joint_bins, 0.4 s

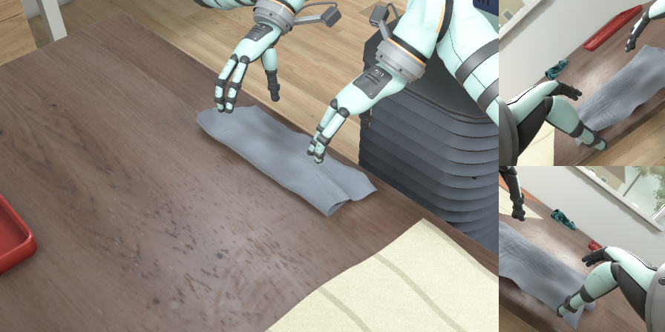R joints 55 48 -40 142 54 -114 115, 490 -92 51, 32 24 -92, 95 0 32, 81, tips 12 -10 103, 18 89 104, 3 90 105. L joints 73 48 -47 139 84 -130 136, 469 69 65, 11 -17 -98, -99 0 -12, 81, tips 13 11 103, 18 -89 104, 3 -90 105. Torso joints 120. Base. Camera 957 494 629, -44 -57 -69, -75 66 -6

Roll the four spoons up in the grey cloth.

128 127 125 129 126 120 129 255 128 128 128 128 128 128 128 128 128 115 115 111 129 60 133 115 255 128 128 128 128 128 128 128 128 128 128 128 128 128
